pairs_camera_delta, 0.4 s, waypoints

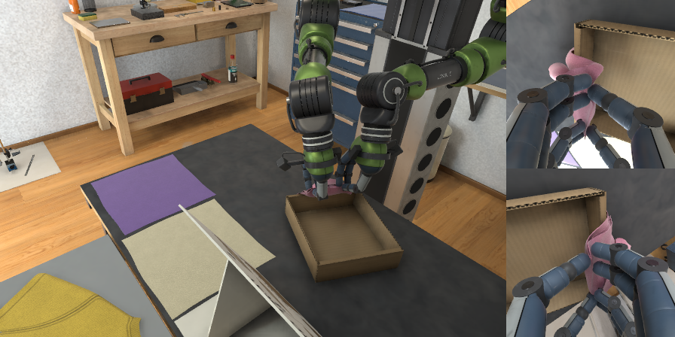R 144 46 835, 8 57 82, -20 -79 57, 0, tips 0 -9 143, 12 9 145, -12 9 145. L 218 37 848, -23 61 76, 20 79 -58, 0, tips 0 6 144, 12 -7 146, -12 -7 146. Base. Camera 617, 1 -82 -58

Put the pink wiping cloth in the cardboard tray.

R: position x=+7 y=+31 z=-17 rotation rx=-3.3 ry=+0.4 rz=-0.5 grip=-1 thumb thumb_x=+0 thumb_y=+8 thumb_z=-3 index index_x=+0 index_y=-6 index_z=-2 middle middle_x=+0 middle_y=-6 middle_z=-3 | L: position x=+7 y=+31 z=-15 rotation rx=-3.3 ry=+0.4 rz=-0.5 grip=+1 thumb thumb_x=+0 thumb_y=-10 thumb_z=-4 index index_x=+0 index_y=+8 index_z=-3 middle middle_x=+0 middle_y=+9 middle_z=-4 | base forward=+0 left=+0 turn_left=+0.0
